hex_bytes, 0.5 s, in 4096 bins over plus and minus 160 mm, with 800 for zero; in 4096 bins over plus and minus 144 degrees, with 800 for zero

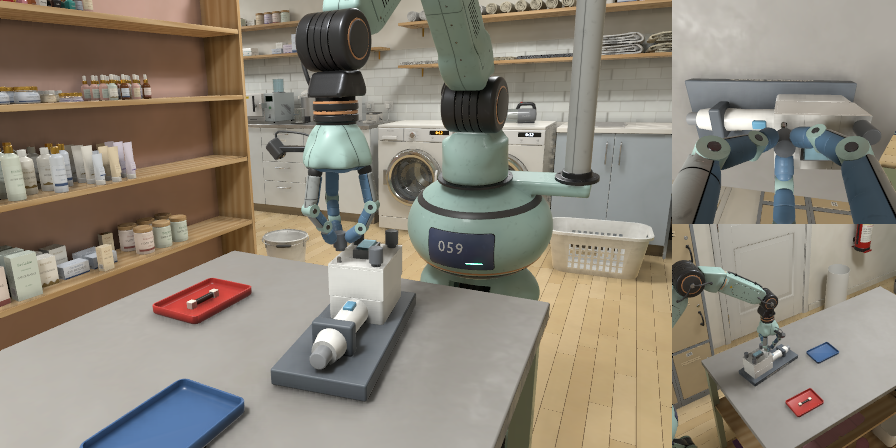R -2 195 686, 0 100 0, 76 0 65, 14, tips 0 -14 146, 13 7 146, -14 8 145. Base. Camera 1145, -1 26 97, 100 3 0

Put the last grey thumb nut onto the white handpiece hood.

8057F8882800800800FFF8008008008008008007F77EF807800800800
